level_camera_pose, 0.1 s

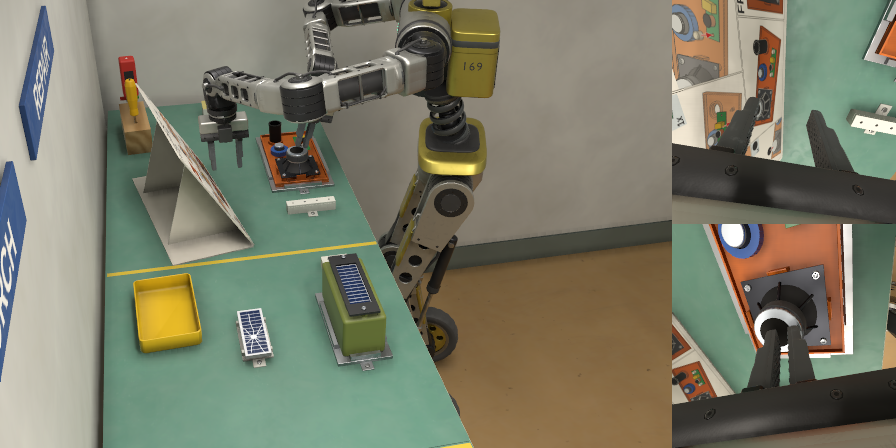R -80 996 1924, -25 97 -5, 94 25 22, 10. L -254 959 1743, 1 100 0, 98 -1 21, 50. Base. Camera 1090, 0 54 84, 100 -1 0
R480749731475597495594525522010 L437740686501600500598499521050 B500500500

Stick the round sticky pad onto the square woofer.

R478749731489599498597512523010
